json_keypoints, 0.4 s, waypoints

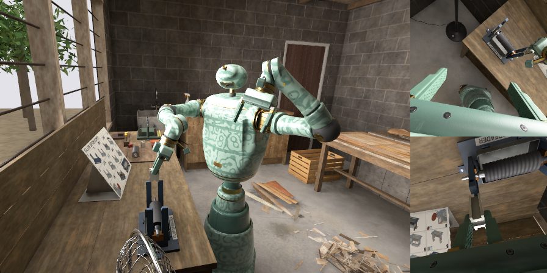R 582 30 219, 37 -22 -90, 51 86 0, 21. L 378 330 442, 40 -13 -91, 5 -99 16, 110. Base. Camera 1065 778 616, -69 -67 -27, -70 71 4
{"right": {"points": [537.4, 56.4, 327.6, 571.2, 12.1, 219.4, 592.2, 47.2, 219.3]}, "left": {"points": [330.1, 345.4, 550.7, 381.3, 265.7, 452.5, 375.3, 393.9, 431.5]}, "base": [0.0, 0.0, 0.000]}

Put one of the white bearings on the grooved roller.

{"right": {"points": [538.0, 57.1, 287.4, 572.7, 14.3, 179.2, 591.9, 46.5, 179.1]}, "left": {"points": [329.9, 345.0, 550.9, 381.2, 265.3, 452.6, 375.2, 393.5, 431.7]}, "base": [0.0, -0.1, 0.000]}
